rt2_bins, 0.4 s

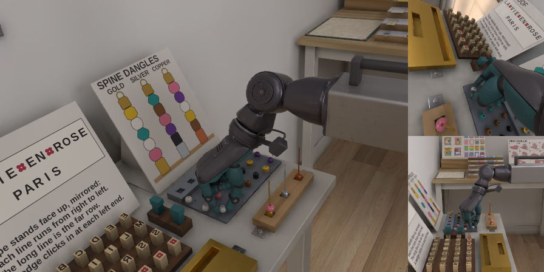R 655 370 823, -7 -2 -100, 43 90 -5, 0, tips 15 38 122, 16 62 122, 7 33 78, -8 29 70, -17 31 61. Base. Camera 186 635 1300, 76 -39 -51, -51 -85 -11

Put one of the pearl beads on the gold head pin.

0 117 114 168 128 128 128 255 128 128 128 128 128 128 128 128 128 128 129 128 128 128 129 128 128 128
